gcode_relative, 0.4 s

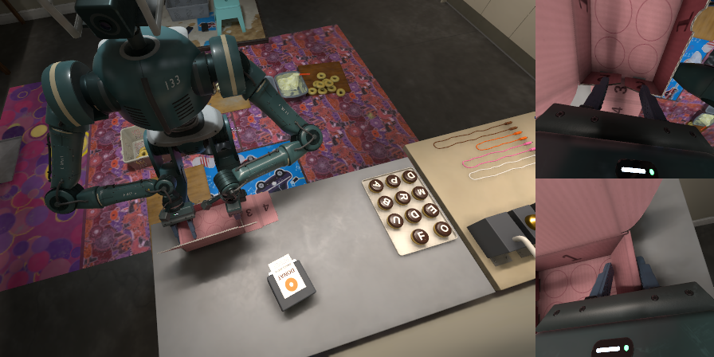R 377 -57 35, 67 6 -74, 8 -100 -1, 41. L 329 136 71, 0 1 -100, -100 -3 0, 54. Base. Camera 703 184 946, -47 9 -88, 23 97 -2

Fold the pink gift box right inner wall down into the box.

T1 G91 G1 X0.0 Y-6.5 Z-3.5 A-0.3 B-0.2 C0.1 S1.2
T2 G91 G1 X0.0 Y0.0 Z0.0 A0.0 B0.0 C0.0 S56.7
